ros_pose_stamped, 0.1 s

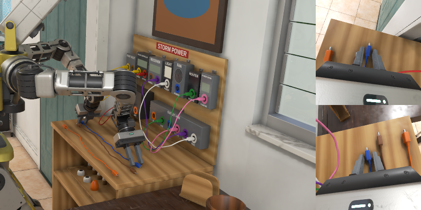R 426 -283 16, 3 -64 -77, -100 -5 0, 27. L 416 249 16, -2 64 -77, 100 2 -1, 25. Base. Camera -316 -1589 665, 51 82 -27, 86 -51 7
right_pose: {position: {x: 0.4256, y: -0.2833, z: 0.0156}, orientation: {x: 0.681, y: -0.647, z: 0.248, w: 0.235}}
right_gripper: {position: 0.0267}
left_pose: {position: {x: 0.4157, y: 0.2487, z: 0.0157}, orientation: {x: -0.658, y: -0.673, z: -0.235, w: 0.245}}
left_gripper: {position: 0.0250}
base: {forward: 0.0000, left: 0.0000, turn_left: 0.000}

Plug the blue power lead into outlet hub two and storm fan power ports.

right_pose: {position: {x: 0.4255, y: -0.2853, z: 0.0146}, orientation: {x: 0.681, y: -0.647, z: 0.248, w: 0.236}}
left_pose: {position: {x: 0.4151, y: 0.2491, z: 0.0147}, orientation: {x: -0.658, y: -0.672, z: -0.235, w: 0.246}}
left_gripper: {position: 0.0249}
base: {forward: 0.0002, left: -0.0001, turn_left: 0.000}
